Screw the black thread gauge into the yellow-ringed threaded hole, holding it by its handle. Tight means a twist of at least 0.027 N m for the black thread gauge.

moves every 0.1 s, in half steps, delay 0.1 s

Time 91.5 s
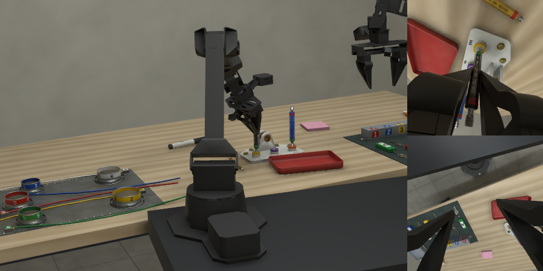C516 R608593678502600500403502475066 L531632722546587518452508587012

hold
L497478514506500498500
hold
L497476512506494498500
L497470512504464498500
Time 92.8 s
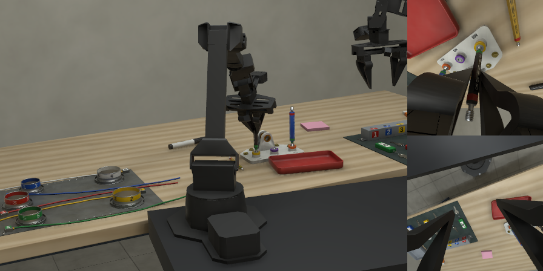C516 R608593678502600500403502475066 L530632723527589537409511541011

L504466506508504499500
L503472508508532499500
L503480510510560499500
L503482512508562497500
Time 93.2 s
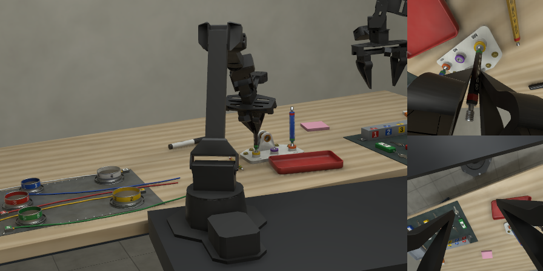C516 R608593678502600500403502475066 L530632723529589536413509548011

L501482512506544494500
L499484512506524496500
hold
hold
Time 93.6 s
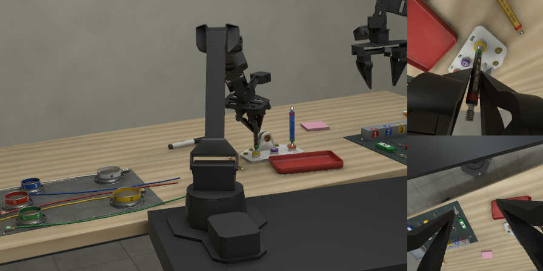C516 R608593678502600500403502475066 L531631723539588529427510568012

L497486512504500500518
hold
hold
hold
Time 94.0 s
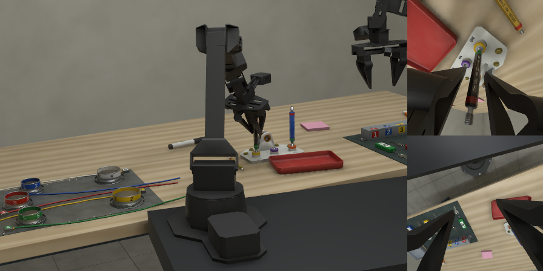C516 R608593678502600500403502475066 L531632723539588528428510569030

L495476510506498498504
L484464497508498499500
L471450482510498499507
L448436461
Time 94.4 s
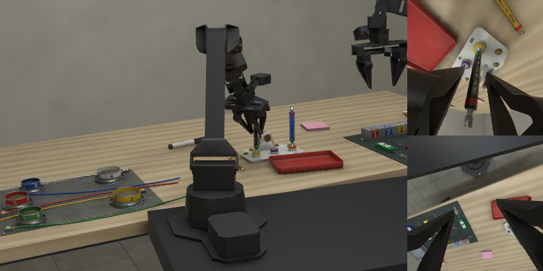C516 R608593678502600500403502475066 L530633722539588527428510569040

L431424448510498499505
L422420439
L418416435506498498505
L418412435
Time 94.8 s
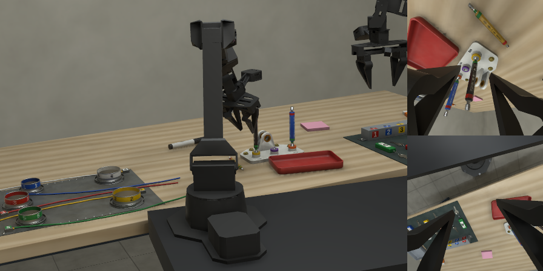C516 R608593678502600500403502475066 L520626713539588529428509569050

L422412437508500501500
L433422448
L448434459
L468452474
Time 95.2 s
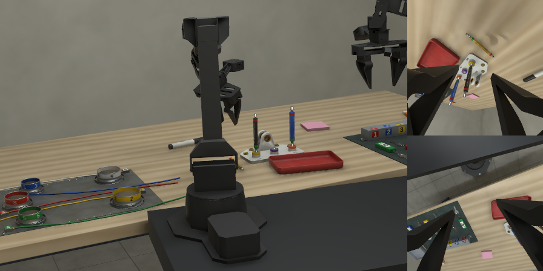C516 R608593678502600500403502475066 L509616704539587530428508569051

L483464485504500500503
hold
hold
hold
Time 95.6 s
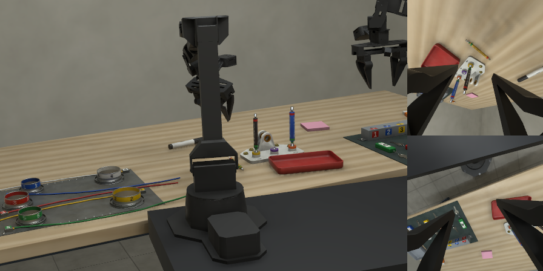C516 R608593678502600500403502475066 L506614701539587529428509569054

hold
hold
hold
hold
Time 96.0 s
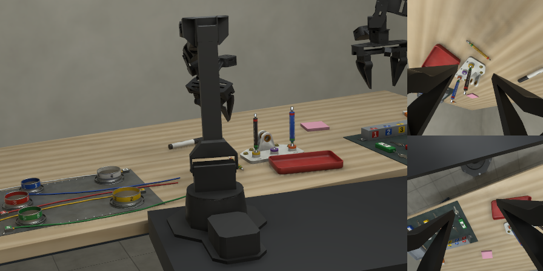C516 R608593678502600500403502475066 L506614701539588529428509569054

hold
hold
hold
hold
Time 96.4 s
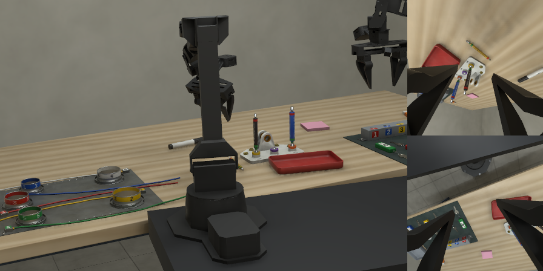C516 R608593678502600500403502475066 L506614701539588529428509569054

done
